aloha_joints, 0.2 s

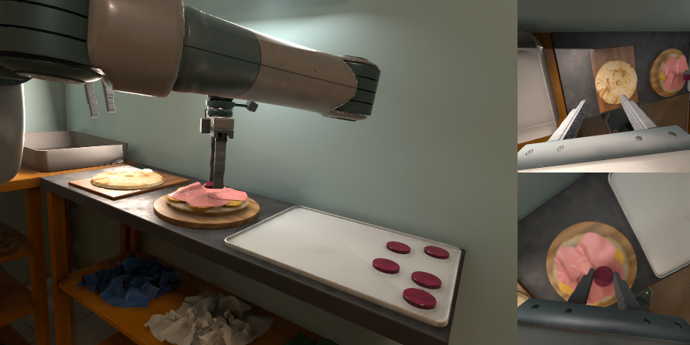R joints 84 42 -84 113 -94 93 -56, 557 -194 90, -1 0 -100, -80 -60 1, 45. L joints 105 44 -100 76 -65 88 20, 684 292 224, -6 -26 -96, -21 -94 27, 80. Torso joints 652. Base. Camera -198 -564 307, 92 32 -22, 34 -94 8
[1.838, 0.760, -1.738, 1.333, -1.134, 1.536, 0.346, 0.63, 1.465, 0.727, -1.470, 1.964, -1.633, 1.631, -0.980, 0.35, 0.652, 0.000, 0.000, 0.000]

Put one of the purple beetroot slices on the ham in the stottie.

[1.839, 0.761, -1.738, 1.334, -1.133, 1.536, 0.347, 0.63, 1.442, 0.654, -1.481, 1.883, -1.667, 1.607, -1.016, 0.35, 0.652, 0.000, 0.000, 0.000]
